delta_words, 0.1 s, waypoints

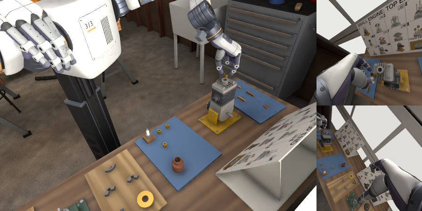R -240 173 363, 0 100 0, 91 0 -41, 96, tips 15 -12 123, 21 106 124, 4 106 125, -13 107 122, -28 104 102. L 211 440 654, -1 100 0, -94 0 34, 9, tips 16 -29 124, 15 -64 126, 7 -43 67, -10 -40 61, -22 -40 55. Base. Camera 668, -7 67 74, 99 10 0

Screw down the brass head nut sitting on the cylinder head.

R down 1 tipaway 0 L near 1 ccw 41 open 1t500500500i500501500m499498505r500500503l500500502 B500500500
